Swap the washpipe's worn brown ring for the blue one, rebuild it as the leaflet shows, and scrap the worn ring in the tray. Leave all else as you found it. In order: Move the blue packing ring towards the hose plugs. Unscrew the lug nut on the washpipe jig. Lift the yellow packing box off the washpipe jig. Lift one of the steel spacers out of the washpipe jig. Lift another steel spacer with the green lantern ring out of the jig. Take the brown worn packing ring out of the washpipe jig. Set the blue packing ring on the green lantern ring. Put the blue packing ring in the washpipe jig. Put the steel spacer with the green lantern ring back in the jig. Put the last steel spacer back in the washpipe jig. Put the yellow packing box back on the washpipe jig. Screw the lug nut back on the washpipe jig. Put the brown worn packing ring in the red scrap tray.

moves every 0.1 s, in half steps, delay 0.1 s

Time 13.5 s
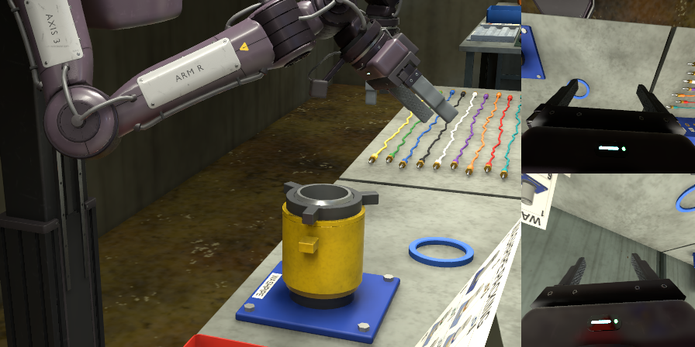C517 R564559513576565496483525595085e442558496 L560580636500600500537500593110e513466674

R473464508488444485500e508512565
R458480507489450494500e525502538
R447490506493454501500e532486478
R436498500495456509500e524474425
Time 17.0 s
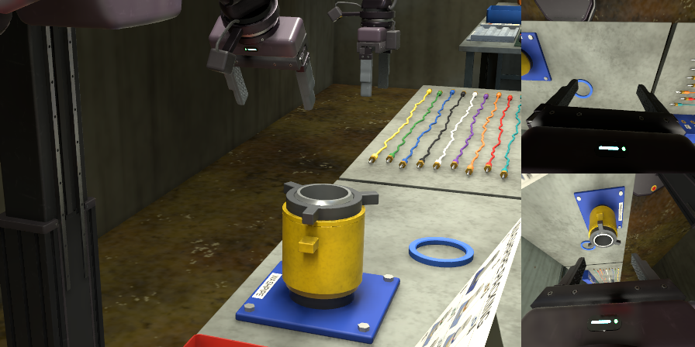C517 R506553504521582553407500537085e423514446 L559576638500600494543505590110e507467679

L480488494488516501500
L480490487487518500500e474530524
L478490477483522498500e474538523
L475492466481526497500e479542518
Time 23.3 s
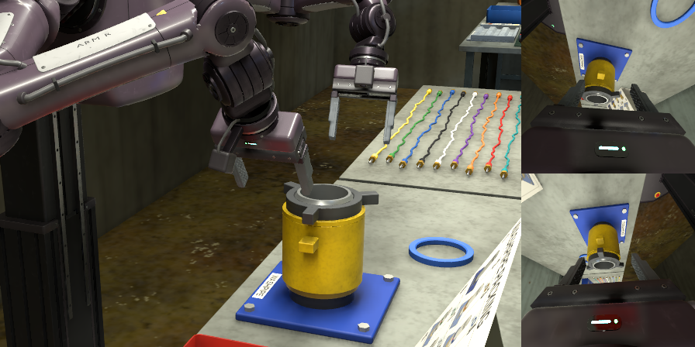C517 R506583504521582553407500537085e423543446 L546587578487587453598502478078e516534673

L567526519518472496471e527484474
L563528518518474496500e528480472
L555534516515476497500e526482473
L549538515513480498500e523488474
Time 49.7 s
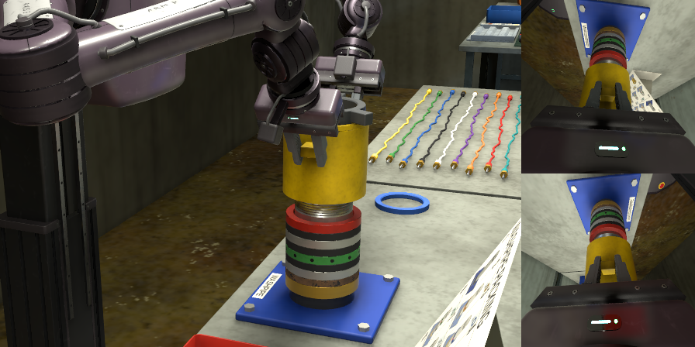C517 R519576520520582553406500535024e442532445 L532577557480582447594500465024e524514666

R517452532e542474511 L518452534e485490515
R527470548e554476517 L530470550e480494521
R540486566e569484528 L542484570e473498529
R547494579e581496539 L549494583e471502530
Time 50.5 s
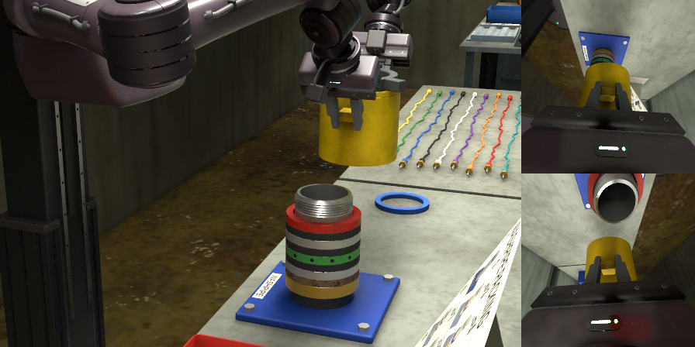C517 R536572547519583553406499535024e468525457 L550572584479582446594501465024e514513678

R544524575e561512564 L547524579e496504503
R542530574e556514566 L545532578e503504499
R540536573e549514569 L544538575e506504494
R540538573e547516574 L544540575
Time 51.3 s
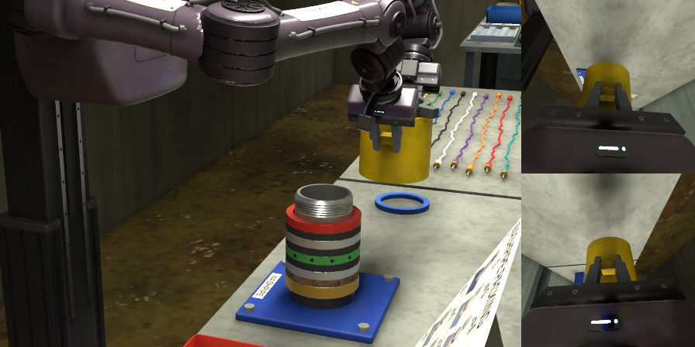C517 R558591581519583553406499535024e491530488 L571591618479581446594500465024e513515678

R517560536e513528561 L520562540
R508570523e505534550 L511572526
R500578509e501538541 L502580513
R496578500e497538535 L497580505
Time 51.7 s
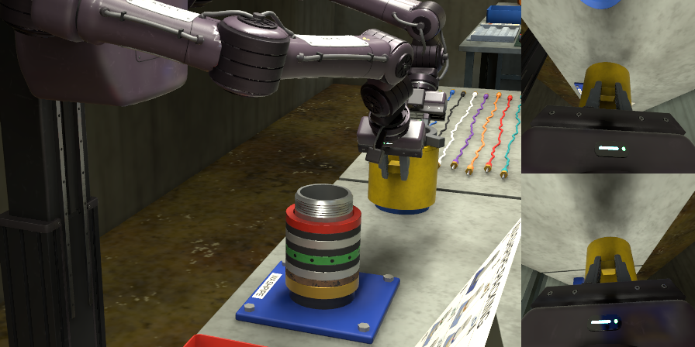C517 R563608589520583553406500535024e494537501 L577608626479581446593500464024e519519673

R492560498e496534529 L495564502
R490540497e498524526 L493542501
R490520497e500512521 L493522501
R490510497e502508517 L493512501
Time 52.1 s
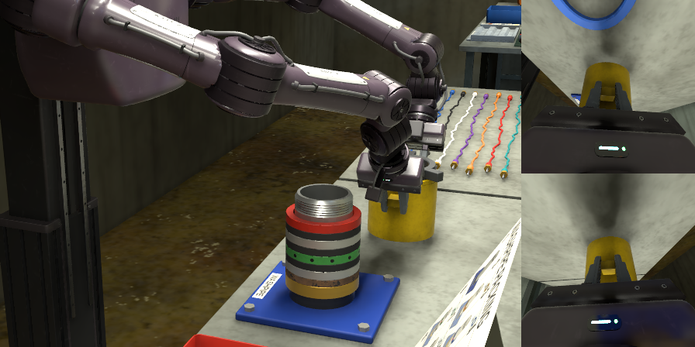C517 R563623589520582553406500535024e492544506 L577623626479581446594500465024e522525669

R492504498e504506518 L495506502
R492504498e502504517 L495506502
R493498496e504500514
R494498499503500499532e503496511 L495500497503500499532
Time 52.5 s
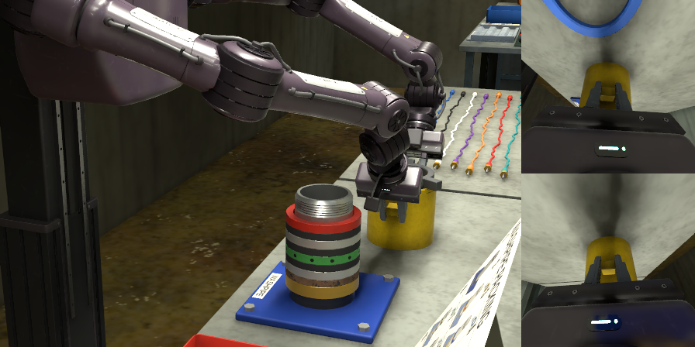C517 R563627590520582553406500535024e492546507 L577627626479581446594500465024e523527667

Re505496512 L495500497
hold
hold
hold
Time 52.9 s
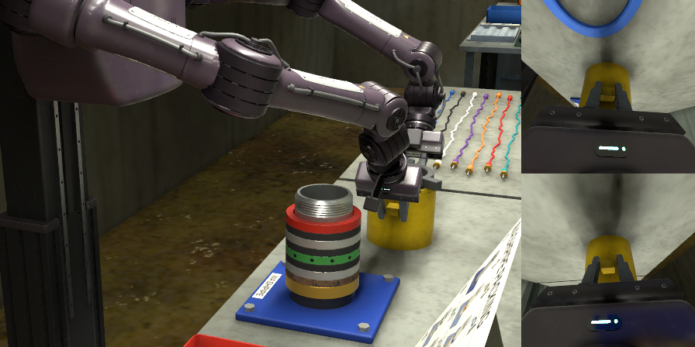C517 R563626590520582554406500535038e492545508 L577627626480582446594500465027e523527666

hold
hold
hold
hold
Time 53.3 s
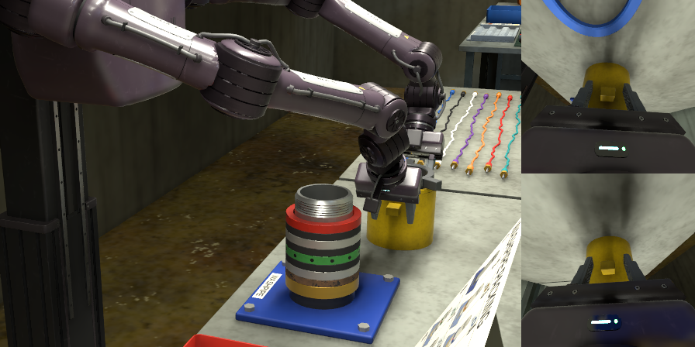C517 R563627590520582554406500535056e492545508 L577627626480582447594500465056e524527666

hold
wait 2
R496496495 L495494497
L493494496
L495496497
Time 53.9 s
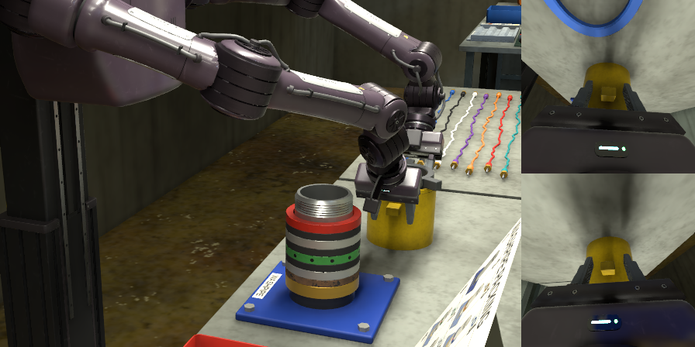C517 R563627589520582554406500535056e492546507 L576627626480582447593500465056e523527666

hold
hold
R496476500 L496478498
R496454500 L496454498
R495432497498500499500 L496430498498498499500
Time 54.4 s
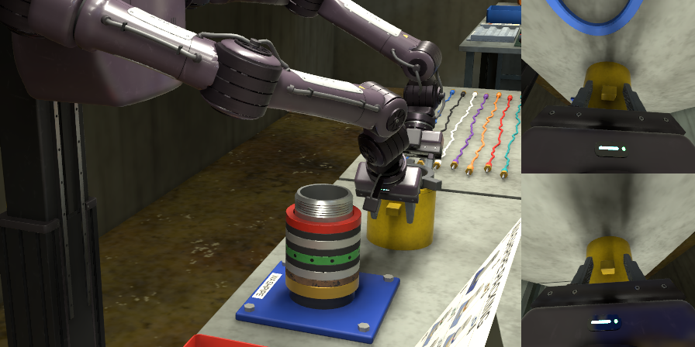C517 R563625589520582554406500535056e492545506 L576626626480582447594500465056e523527667

R496418495498498499529 L495416497497500501529
R492410494 L492408494499500502500
R490408488499500502500 L490408485
R485406481 L484406475
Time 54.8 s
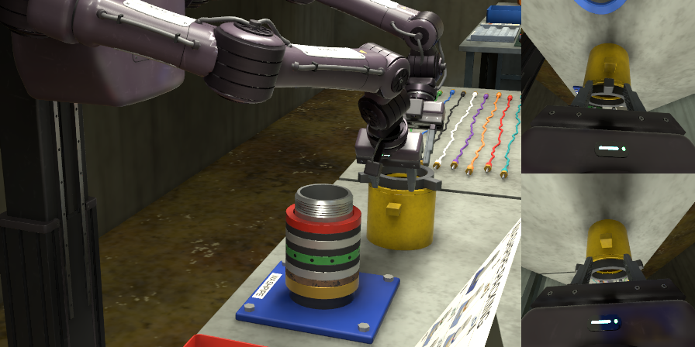C517 R562609589520582553406501535056e494538501 L576609625480582446594500465056e519520672

R480408474 L478406465
R472422463 L469420456
R466438453 L463438446
R458464437503500499500e476490435 L458464435
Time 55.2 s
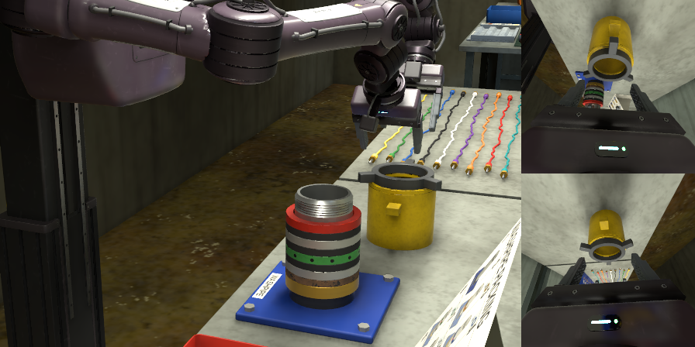C517 R558589583520582553406500535085e493531492 L572590619480582446594500465085e514516677

R452484425e463500424 L452484425497500501500
R446500415e450512419 L446498417
R442506413503498499500e441512419 L443504416497500501500
R440510412 L443508416
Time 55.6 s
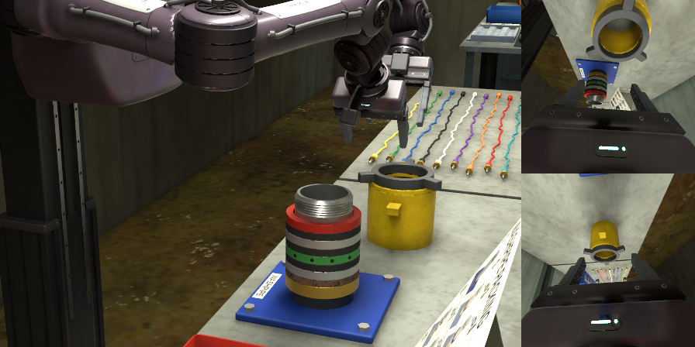C517 R549585567521582554406501535085e484531475 L562585603480581445594500465085e512516679

R440510412502500501500 L443508416497500501500e513500489
R442510413504500502500 L443508416496500500500e516498486
R443508411 L446506415
R443508411503500499500 L443508416497500501500
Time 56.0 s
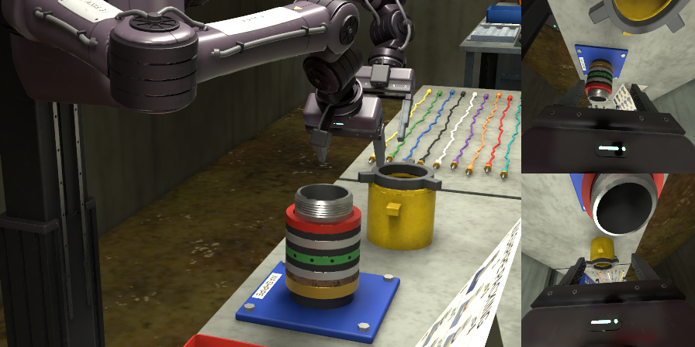C517 R536587548521581555406500535085e468533458 L550587584479580444594500465085e513517678

R442510413 L443508416
R445508416 L446508417497500501500
R450508424503498499500 L451506426
R463506442 L463504446497500501500
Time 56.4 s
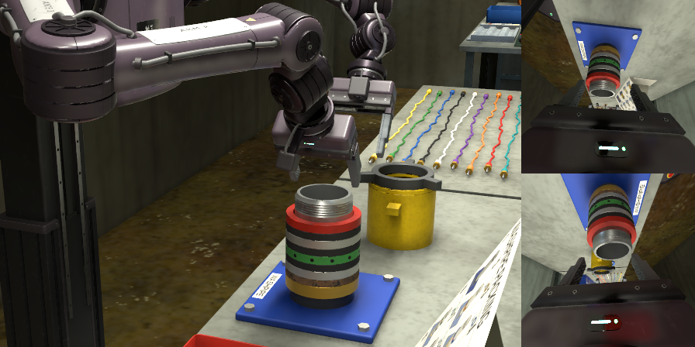C517 R524589529522580556406500535085e448532447 L538589565479579443594500465085e520518672

R476502465500500500500 L477502467e520498479
R488500485 L488500485
R495500497
hold
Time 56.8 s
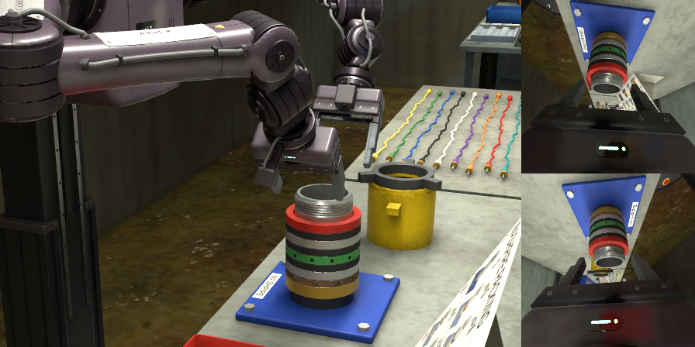C517 R518590519522579557406500535085e438531444 L532590557478579442594500465085e524519667

hold
hold
hold
R499500502 L499500502
L499502502
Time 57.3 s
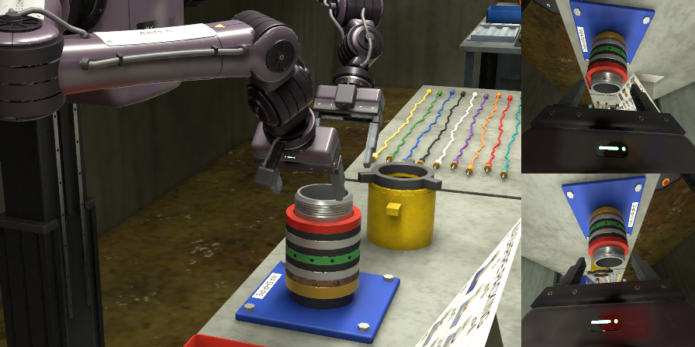C517 R518590520521579557406500535085e438531444 L532590557478578442594500465085e524519667

R499500502
hold
hold
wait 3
R496506512500510500500 L498506490500510500500
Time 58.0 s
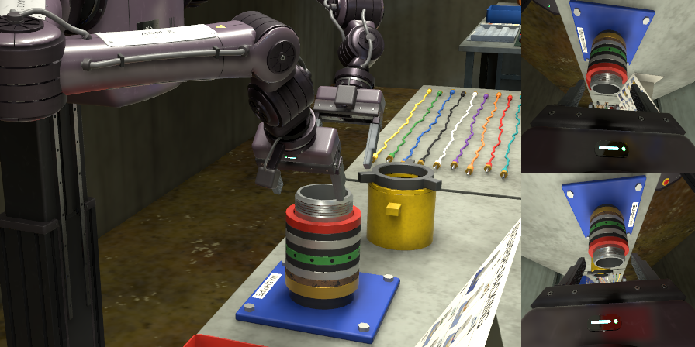C517 R518590520521579557406500535085e438531444 L533591557478579442594500465085e524519667

R495516522500520500500 L501516478501522498500
R495528527503524499500e493510501 L500526470501526498500
R496538525503524499500 L499536472500524500500
R495554518500516500500 L499554484500514500500
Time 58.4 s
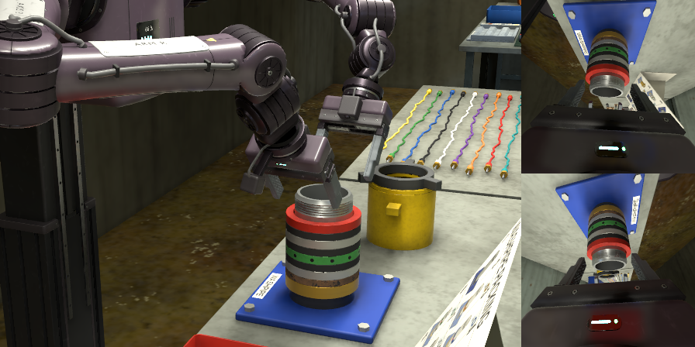C517 R518595524529579554412500548085e437533444 L533595552470579446587500451085e529519660

R495568509 L497570496
R498572504 L496572503
R497566501 L499564502
R500542504 L496544498
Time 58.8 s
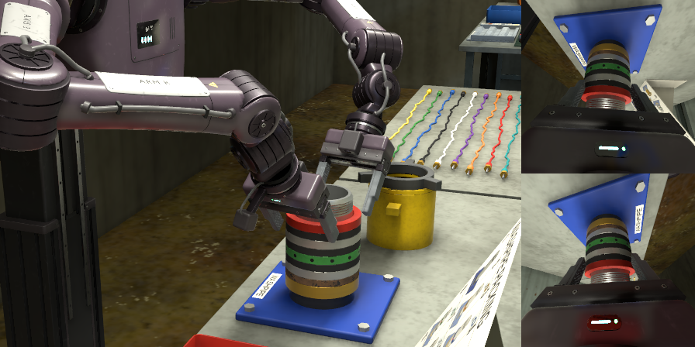C517 R518610526532579553415500552085e437538446 L533610551468579448585500448085e531525654

R502520510 L493520492
R506506514 L490504485
R509498518 L487498482
R510496519 L487496482
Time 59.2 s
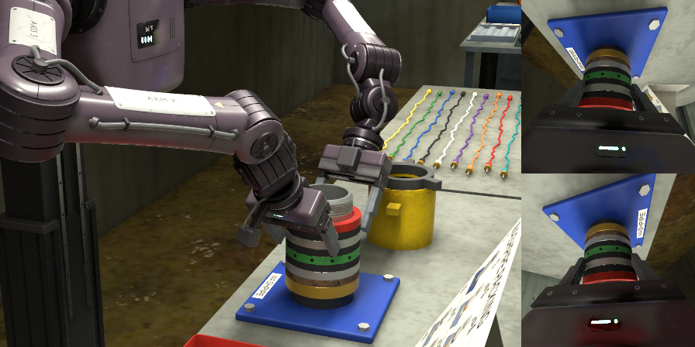C517 R519615528532579552415500552085e439542447 L532615549468579448585500448086e532528651

R510494523501500498500 L484494478e507500483
R510494523 L485494476e507500483
L485494476495502502500e505504487
Le504506488
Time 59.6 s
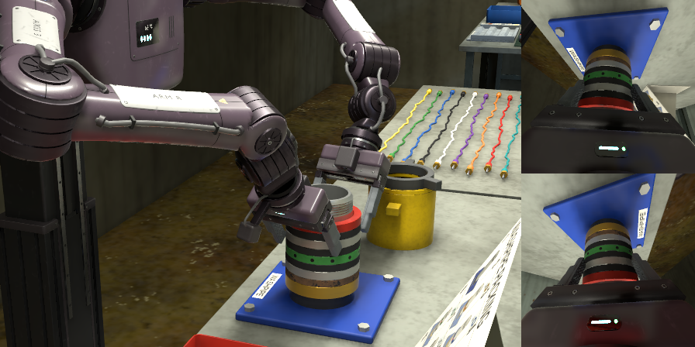C517 R519615528531580550415500553087e440542448 L531615549469580449585501448088e533528650

hold
R511492522 L484492478
R510482523 L484482478
R510466523 L484468478
R509444525 L483446480
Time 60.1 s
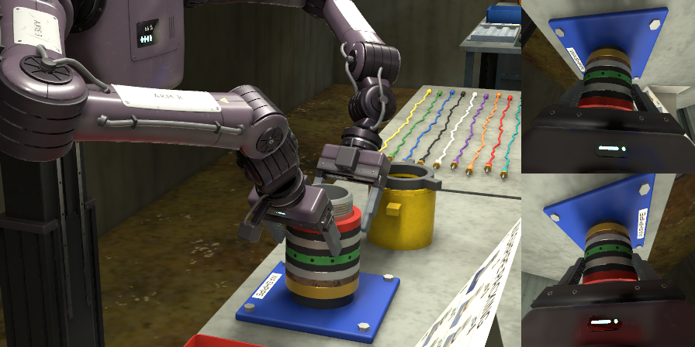C517 R519615528531581550415500553087e441542448 L531614548469581450585501448088e533527650

R508428524 L483430480
R508416524 L482418479
R508410524 L483414480
R509412525e515472497 L485416481e501470503
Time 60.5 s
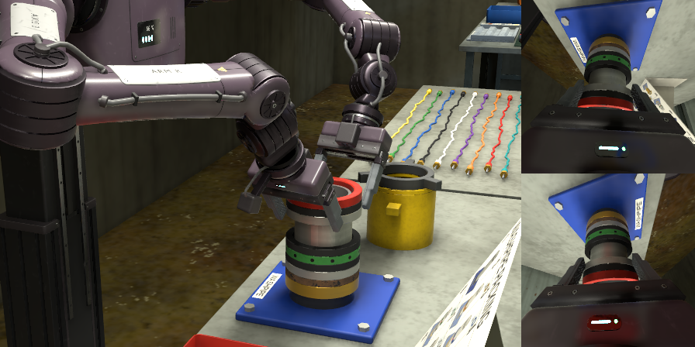C517 R519603528531581550415500553088e441538446 L531602548469581450585500448088e532523653

R512418529 L486422484
R518432539 L493436496
R527450552508496493500 L502456510494500503500
R540474571507494495500 L512478529494498503500
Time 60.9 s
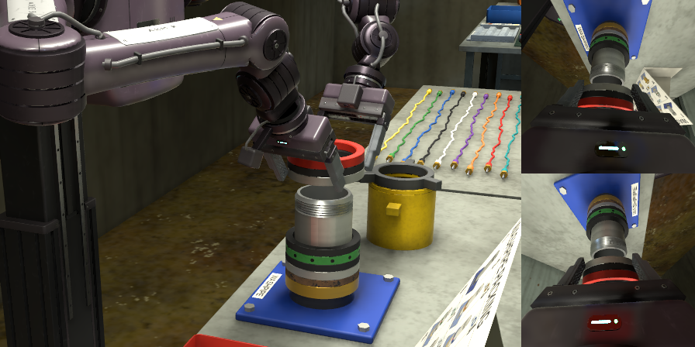C517 R520588530531581550415500553088e444532446 L532587550469581450586500448088e531516656

R552488586507492495500 L522494543492496503500
R559498602507492495500 L533506558492496503500
R564500611508492493500e594516558 L537510567492496503500
R565500613508490493500 L538510570495494502500
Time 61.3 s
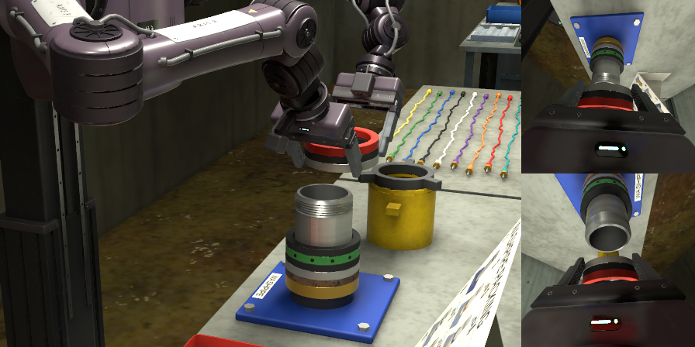C517 R529587542528582550413499550088e459534453 L540586562471581448587500451088e525516665

R565498612508490493500 L538510570495494502500e476496528
R564498611508492493500 L537510567495494502500
R562498610508492493500 L538510565495494502500
R562500610510492494500 L540512566495494502500
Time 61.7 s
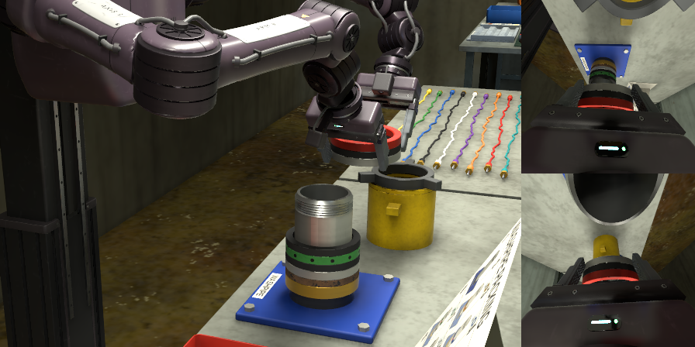C517 R542591561525582552411499545088e477535468 L552590582474580447590500456089e519516673

R563498612510492494500 L541512567495494502500
R561498611510492494500 L540512566495494502500
R559496610508492493500 L538512565495494502500
R554498603508494493500e539488606 L534512559495496502500
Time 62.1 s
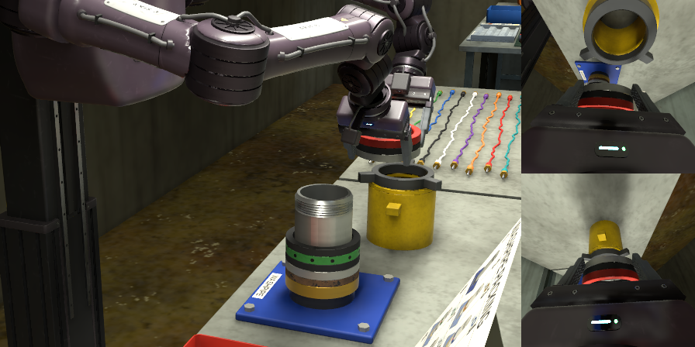C517 R555595580522581554408499540088e490536487 L564594602476580445592500461089e516516676

R548500593510496494500 L529512547496496500500
R536512573510496494500 L519522528
R524522558 L509534509495498502500e520506479
R513524541 L497536492
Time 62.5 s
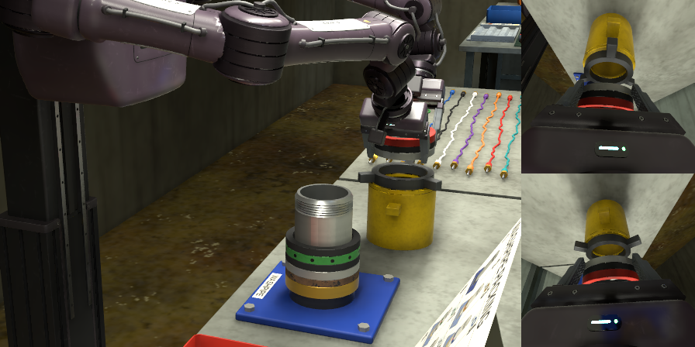C517 R565599595520581555407499536088e496534506 L573599617479581445594500465089e517517675

R505518530 L491526482
R500504525 L487512477
L487498477493502501500
R500484525
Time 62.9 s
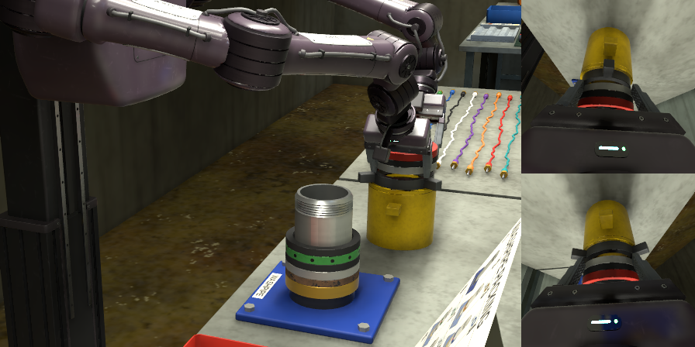C517 R567606597520581555406499535088e495537511 L575606619479581445594500466089e518518673

hold
hold
hold
hold
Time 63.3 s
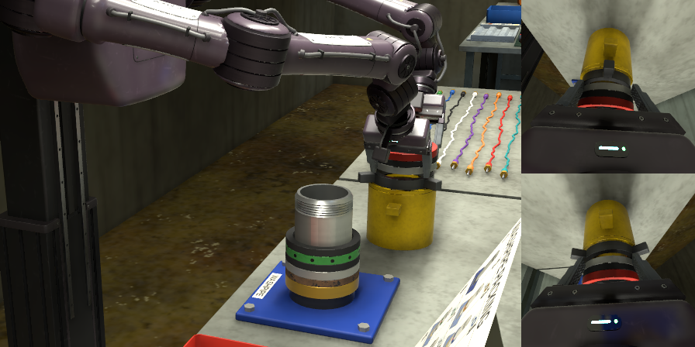C517 R567606597520581555406500535088e495537511 L575606619480581444594500466089e518519673

L486492475
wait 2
R497492523 L484500474
R495498522 L482508475
R497500523 L484508475
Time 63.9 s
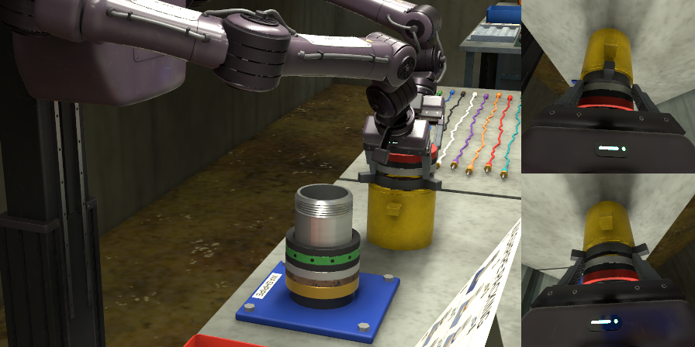C517 R566608597520581555406500535088e495537511 L574607619480581445594500466089e518519673

R499498522 L486504475
R499494522 L486500475
R499492522506500497500 L487498477
R496492512 L491498486
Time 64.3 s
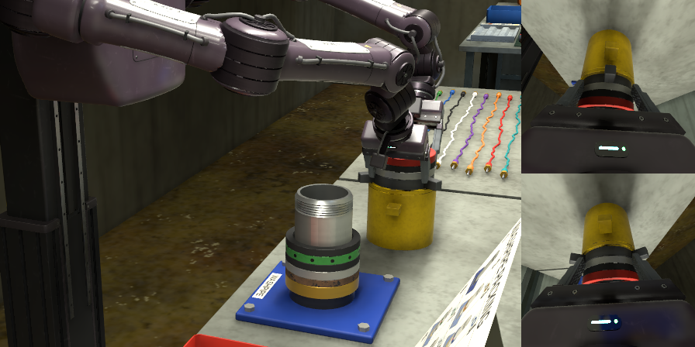C517 R566609597521580556406500535088e495538510 L574609619480580444594500466089e518520673

R493494501 L496496498
R491494491 L503496508
R488496485 L504494514
R492498485 L501496514
